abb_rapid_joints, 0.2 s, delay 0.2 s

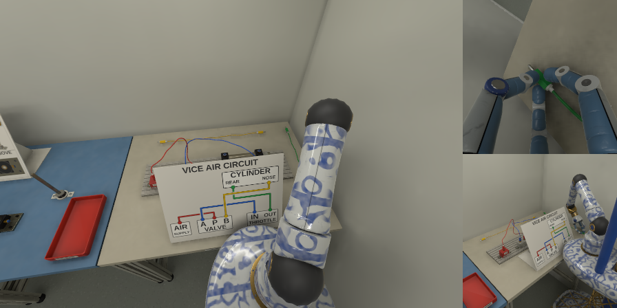R joints 24 51 -14 100 -12 67 -25, 281 -258 17, -68 4 -74, 73 -5 -68, 11, tips 0 -10 147, 14 6 147, -14 6 146. Torso joints 575. Base. Head -8 50. Camera 16 140 735, 64 -9 -77, -14 -99 0
MoveAbsJ [24.2,50.9,-13.7,100.1,-11.8,67.3,-24.6], vmax, fine, tool0;
g_MoveTo 11.3;
Set_thumb [0.0,-9.7,147.1];
Set_index [14.1,6.3,146.6];
Set_middle [-14.4,6.5,146.5];
Set_torso [575.2];
Set_base [0.0,0.0,0.0];
Set_head [-8.0,49.9];

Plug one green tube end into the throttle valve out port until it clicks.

MoveAbsJ [24.1,49.8,-13.9,100.4,-11.9,68.0,-24.8], vmax, fine, tool0;
g_MoveTo 0.0;
Set_thumb [0.0,-5.1,144.0];
Set_index [4.1,2.5,142.6];
Set_middle [-4.5,2.7,142.5];
Set_base [0.0,-0.1,0.0];
Set_head [-8.0,49.8];
